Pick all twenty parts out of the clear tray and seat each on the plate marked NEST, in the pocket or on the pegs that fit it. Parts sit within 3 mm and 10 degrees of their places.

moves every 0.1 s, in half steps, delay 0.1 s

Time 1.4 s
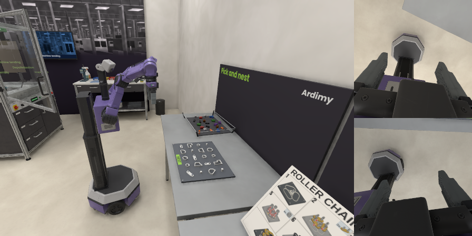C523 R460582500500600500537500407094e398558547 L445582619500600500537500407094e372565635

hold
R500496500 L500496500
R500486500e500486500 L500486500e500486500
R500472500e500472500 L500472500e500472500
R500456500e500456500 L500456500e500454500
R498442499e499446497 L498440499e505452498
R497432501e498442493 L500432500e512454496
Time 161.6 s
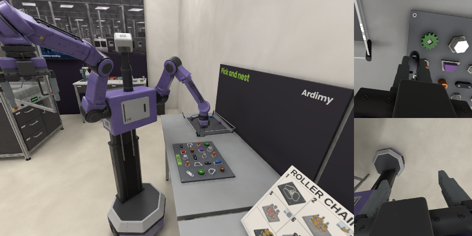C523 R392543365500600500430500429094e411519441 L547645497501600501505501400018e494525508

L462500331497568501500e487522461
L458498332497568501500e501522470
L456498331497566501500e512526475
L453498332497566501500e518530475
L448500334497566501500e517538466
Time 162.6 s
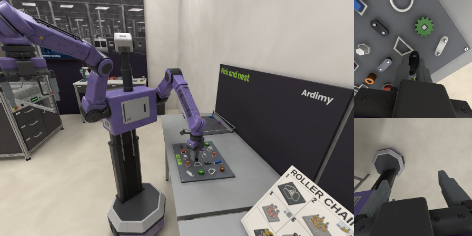C523 R392543365500600500430500429094e411519441 L527647432500600501426501432018e496539492

L469534426e519558469
L483524459e509534482
L492512482
L498502495498500499500
hold
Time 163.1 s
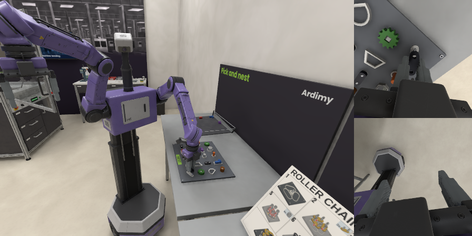C523 R392543365500600500430500429094e411519441 L521652419500600500422500437018e499550485

L500500500
hold
L502506501
L501516498e509512499
L500526500e514518497
L501528498e516520498
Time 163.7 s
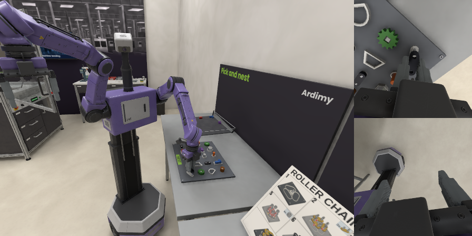C523 R392543365500600500430500429094e411519441 L521653419500600500422500437018e499551485

L500526500e513516499
L500522500
L500516500
hold
L500504500
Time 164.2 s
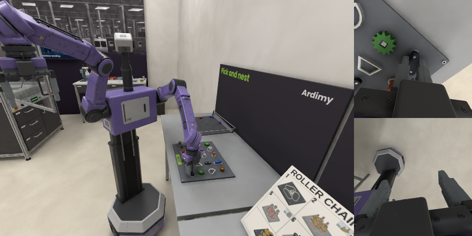C523 R392543365500600500430500429094e411519441 L521658419500600500422500437018e502554484

hold
hold
hold
L500502500500500500511
hold
hold
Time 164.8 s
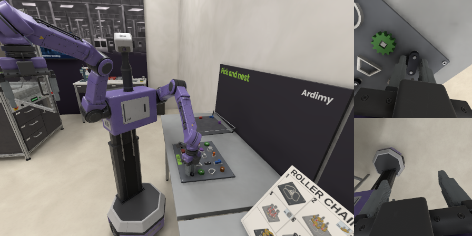C523 R392543366500600500430500429094e411519441 L521659419500600500422500437029e502554484

hold
L499496502
L499480502
L502460505
L509436527
L519426557
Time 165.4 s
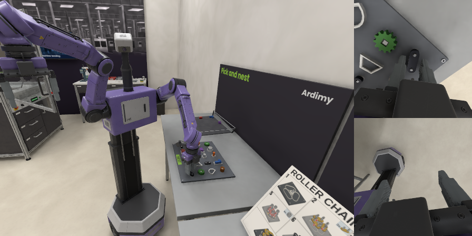C523 R392543365500600500430500429094e411519441 L521655419500600500422500437029e501553485

L532438600500502500500
L543460632500506500524
L550482654502508501500
L553494662502512501500
L553500664502514501500
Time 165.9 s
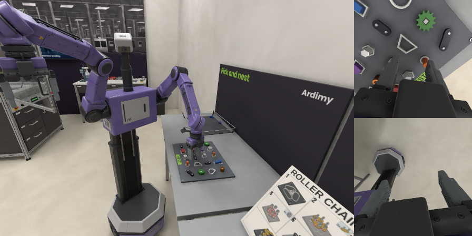C523 R392543366500600500430500429094e411519441 L529645441500600499421500439053e504537499

L551500663502516501500
L550500665502516501500e535468614
L550500665502518501500
L552502666502518501500
L553502664502518501500
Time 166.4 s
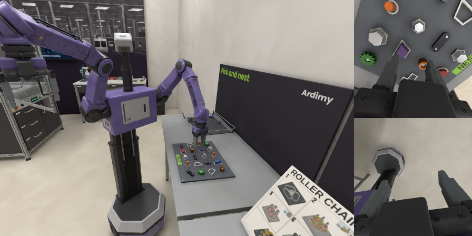C523 R392543365500600500430500429094e411519441 L540645474500600500414500448053e511529521

L553502664500516500500
L553502664500516500500
L551502663502516501500
L553502664503518499500
L553502664503518499500e487508600
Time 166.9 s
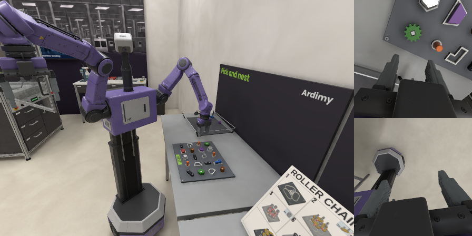C523 R392543366500600500430500429094e411519441 L551645507500600499409499458053e514527546

L552502666503518499500e480502574
L552502666502516501500e479496539
L554500666503516499500e484494513
L555500665503516499500e493498506
L556498665503516499500e502506511
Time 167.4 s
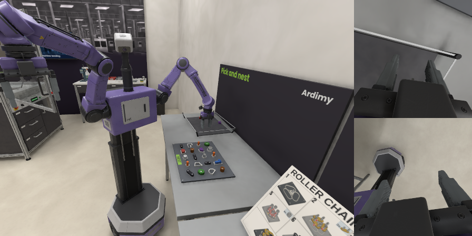C523 R392543366500600500430500429094e411519441 L561646539499600499405499470053e511528561

L556500667503516499500e513514516
L556500667503516499500e522522515
L554500666503518499500e530528511
L554500666503518499500e537536510
L552500666501518498500e545546511
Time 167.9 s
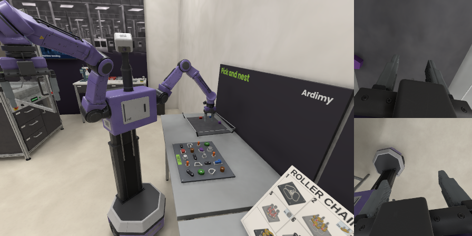C523 R392543366500600500430500429094e411519441 L572646572499600499402499481053e513531564

L552500666501516498500e551556513
L554500666501514498500e556570515
L555502665503512499500e555584523
L552508655503510499500e546596541
L546514642503508499500e535604560
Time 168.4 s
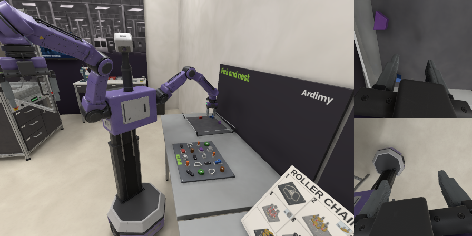C523 R392543366500600500430500429094e411519441 L583646605499600499400499491053e523543568

L536518612
L526518583
L514512548
L507506522
hold
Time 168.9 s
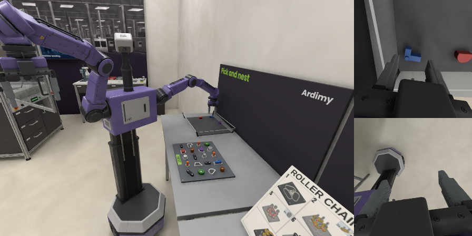C523 R393543366500600500430500429094e411519441 L590649624499600500400499494053e528560578

hold
L500500500
hold
L500506500
L498518499
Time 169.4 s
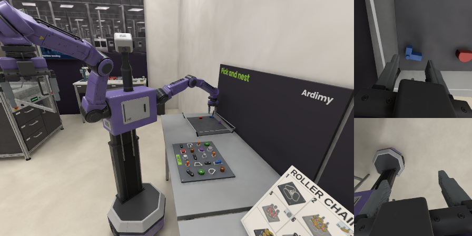C523 R392543366500600500430500429094e411519441 L590649625500600500400500494053e528561579

L496532499
L496542499
L500542500
L500534500
L500524500
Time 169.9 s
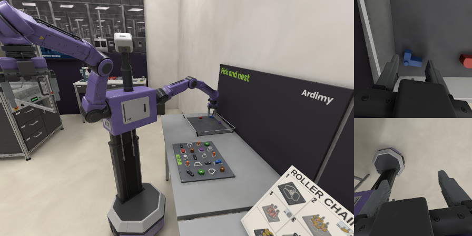C523 R392543366500600500430500429094e411519441 L589656625499600500400500494053e528564579

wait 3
L500500500500500500460
L499500502500500500460
L500500500500500500460
hold
hold
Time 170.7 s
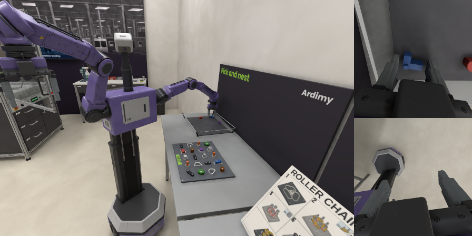C523 R393543366500600500430500429094e411519441 L590658625500600500400500494053e529566580

hold
L500500500500500500461
hold
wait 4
L500480500
L497456497
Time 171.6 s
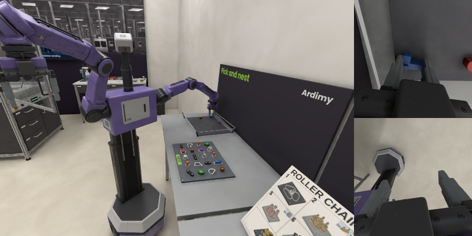C523 R392543366500600500430500429094e411519441 L590658624500600500400500494037e529566580

L493426474
L483412444500496500500
L470424401500486500500
L457450366499472502500
L448478341499456502500
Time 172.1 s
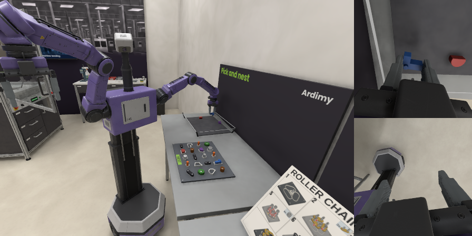C523 R393543366500600500430500429094e411519441 L588646618501600501400501492037e527553573

L444492333497446501500e479416381
L438500333499438502500
L436500332497436501500
L433500333499434502500
L431500334499434502500
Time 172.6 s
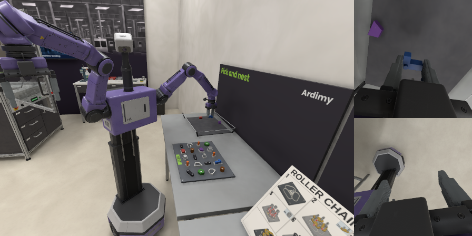C523 R393543366500600500430500429094e411519441 L577643585501600501410501457037e522535550

L428502337499434502500e449466376
L425502338497434501500e442474377
L422502339497434501500
L421502339497434503500
L418502340499434504500
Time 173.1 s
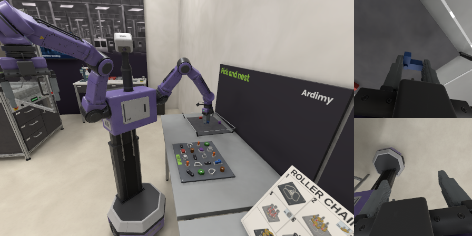C523 R393543366500600500430500429094e411519441 L563643553501600501438501421037e511527525

L417500344499434502500
L414500345499434502500
L411502346497434501500e397492439
L407504346497436501500e406486470
L405506350497438501500e420482495
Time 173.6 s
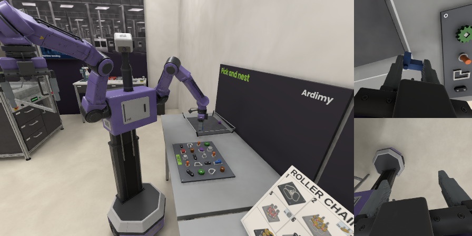C523 R392543365500600500430500429094e411519441 L546643521501600501480501402037e491526505

L408518360499448502500e444486502
L415530371499460502500e470494499
L432538397497476501500e498500499
L451536426497488501500e513502499
L473524458
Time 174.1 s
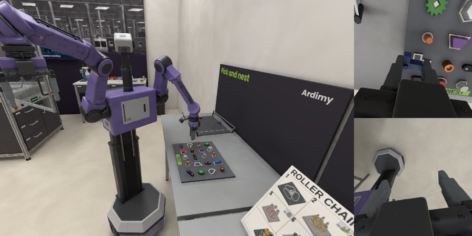C523 R392543366500600500430500429094e411519441 L529647494501600502514501401037e479524503

hold
L496504494
hold
hold
hold
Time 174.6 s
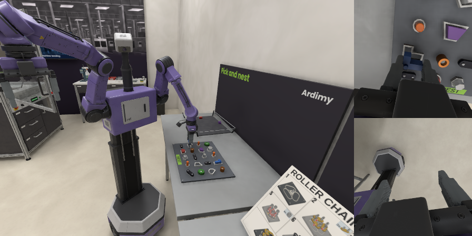C523 R392543366500600500430500429094e411519441 L525650489500600500516500401037e482525503

L500514500e518502503
L497526501e535506503
L497534501e540510501
L499534502e536512497
L500528500e526514493
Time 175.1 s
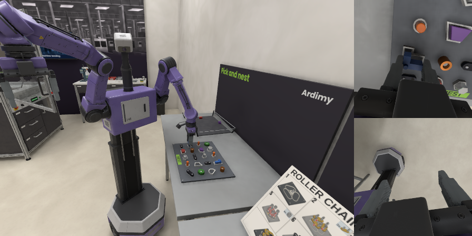C523 R392543366500600500430500429094e411519441 L525654489500600500516500401037e486525503

L500522500e520512493
L498514499e512508496
Le505504498
L500502500
hold
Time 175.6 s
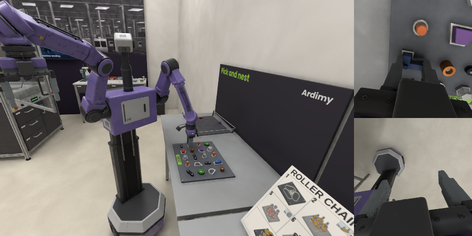C523 R392543366500600500430500429094e411519441 L525657489500600500516500401037e490527502

hold
L500500500500500500511
hold
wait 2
L500490500
L500472500
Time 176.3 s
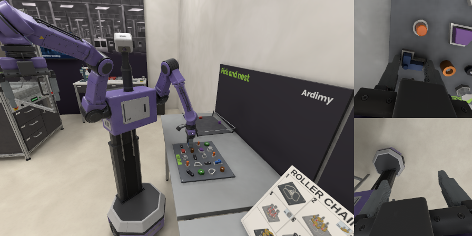C523 R392543366500600500430500429094e411519441 L525657489500600500516500401048e490527502

L511450515
L531434542
L556438577
L575458610
L588480633499498502489
